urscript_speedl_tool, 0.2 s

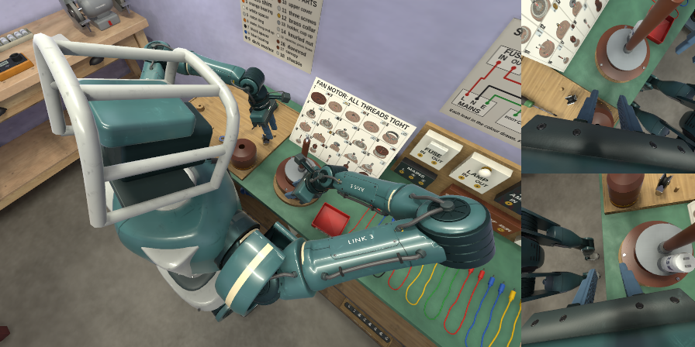R 85 737 381, -42 86 27, 57 1 82, 40. L 19 681 589, 28 95 -11, -36 0 -93, 35. Base. Camera 928, -3 85 52, 100 3 0

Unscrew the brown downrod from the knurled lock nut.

speedl(in_tool([-0.165, 0.011, -0.113, 0.03, 0.31, -0.11]), a=5) # right
rq_move(161) # right
speedl(in_tool([0.193, 0.047, -0.067, 0.13, -0.39, -0.50]), a=5) # left
rq_move(173) # left
set_base([0.000, 0.000, 0.00])
